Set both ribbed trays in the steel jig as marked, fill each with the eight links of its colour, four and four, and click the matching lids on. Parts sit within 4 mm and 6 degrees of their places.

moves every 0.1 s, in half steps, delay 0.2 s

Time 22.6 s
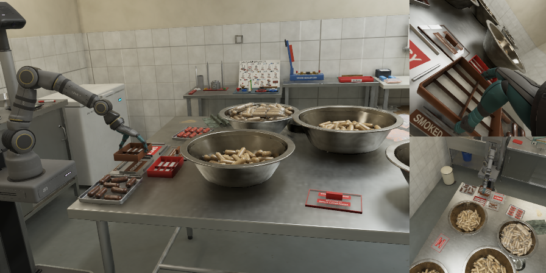C518 R417624604500600500597500478081t513480598i518597600m504596602e320542612

hold
R503516498502500496500
R505534497504500495500
R504542495504500495500
R504536495
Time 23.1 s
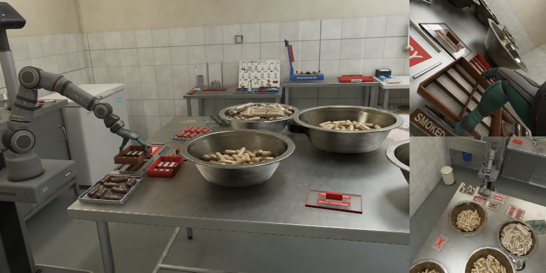C518 R417627604501600501598499478081t513480598i518597600m504596602e321542612

R503528498
R502526499t498504502i500493503m500496501
Rt499501501i500498501m500499501
Rt500499500i500501500m500501500
Rt499499499i500502499m500501499
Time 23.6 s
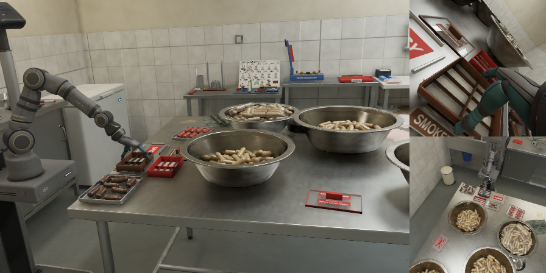C518 R417635603502600502598498478081t513479598i518597600m504596602e325544613

R500500500t500499499i500502499m500502498
Rt500498498i500502498m500502498
Rt501495496i500505495m500508494
Rt500493493i500508493m500510492
R500500497t500495495i500507495m500508494
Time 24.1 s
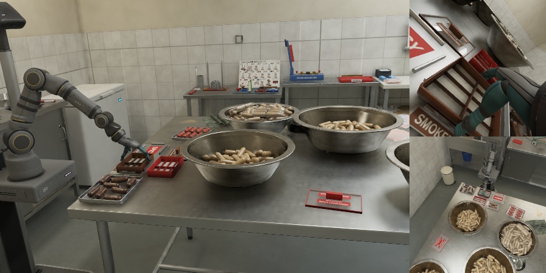C518 R417635603502600502597498478081t512477596i518600598m504599600e326544613

Rt500498498
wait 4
R502500499
hold
hold
hold
R499474498
R505450497501500502500
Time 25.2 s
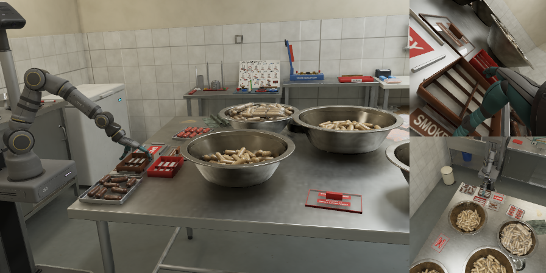C518 R418635603502600502598498478081t513471592i518608592m503608594e326544613

R537434486
R574438473500500503500
R610458458497500502500
R628482452497500502500
R623510453e606572494
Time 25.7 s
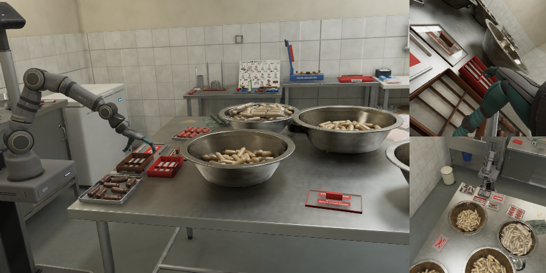C518 R425624601501600502598499478081t513471592i518608592m503608594e327544612

R605526458
R576532469
R550528477
R527518486
hold
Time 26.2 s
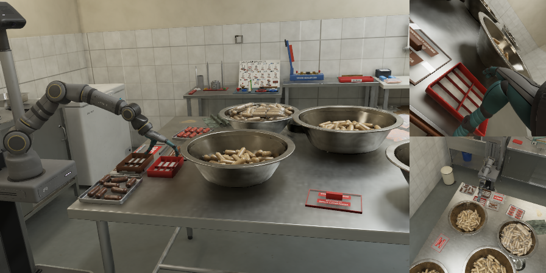C518 R449627592500600501598500478081t513471592i518608592m503608594e347558610

hold
hold
R499516498499502498500
R499532498497502500500
R499542498
R500536500
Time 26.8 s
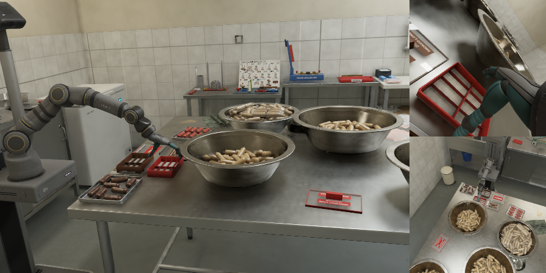C518 R451629591501600500597500478081t513471592i518608592m503608594e350562609

R499522498
hold
hold
Rt500503502i499495503m500497502
Rt500505504i499493505m500494504
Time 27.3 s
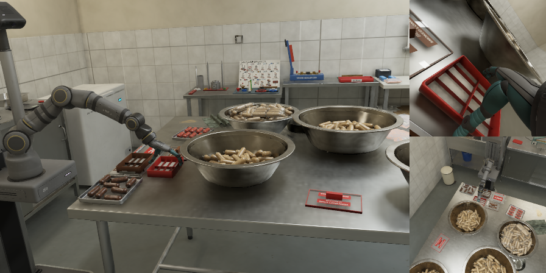C518 R451636591500600499597499477081t513471592i518608592m503608594e352564609

hold
Ri500495504m500495504
Rt500502501i500494504m500495503
Rt500502501i500493504m500495503
Rt500502501i500496502m500495503
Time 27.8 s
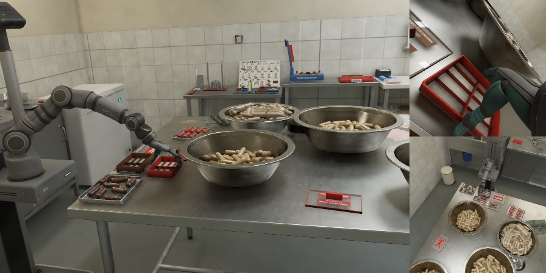C518 R451636591501600499597499477081t513476595i517601597m503602598e352564609

Rt500498499i500499500m500496503
Rm500496503
Rm500495503
Rt500502501m500499500
Rt500506503i500497501
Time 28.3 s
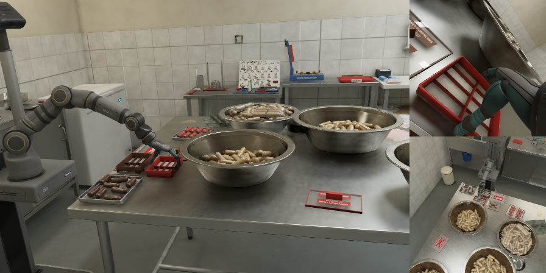C518 R451636591501600499597499477081t513475595i517597599m504596602e352564609

Rt500510505i500495502m500499499
R502500499t500509504i500494502m500496500
Rt499506503i500493503m500495501
Rt499505502m500494501
hold
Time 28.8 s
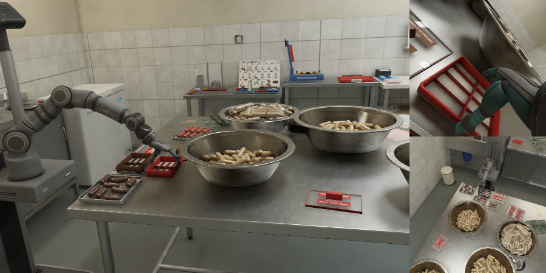C518 R451636591500600499597499477081t513480598i518597599m504596602e352564609

Rt499504501
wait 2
R499474498
R495448503t499502501i500491504m500493502
R480430534500500500500
R462432568501500502500
R448450607
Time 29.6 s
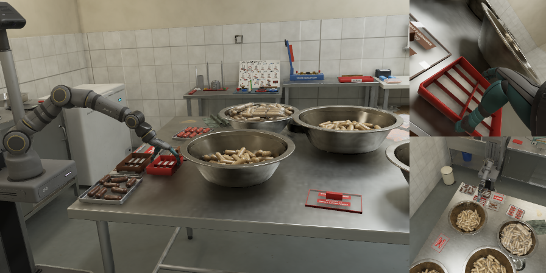C518 R451632591500600499597499477081t514481598i518598599m503597601e351562609

R445470631
R444484644t498502501
R445488645
R445488645
R447490644
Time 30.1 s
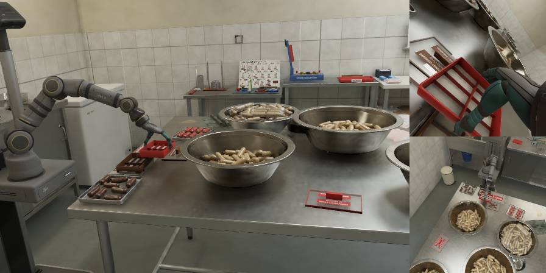C518 R441623614500600500597500477081t514480598i518597600m503596602e339555621

R451496632
R459506612e467514550
R472520575e480516538
R485528542503498500500e491516526
R493522515e498510511
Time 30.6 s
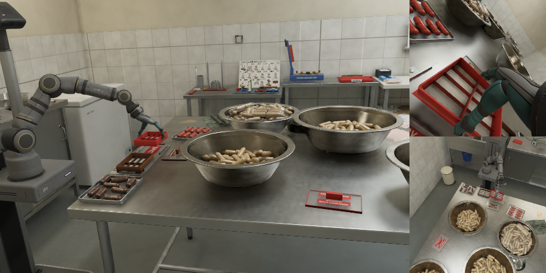C518 R429621644500600499597500477081t513479598i518596600m503596602e329555634

Re501504504
R499502498500500500500
hold
hold
R502518496505502497500
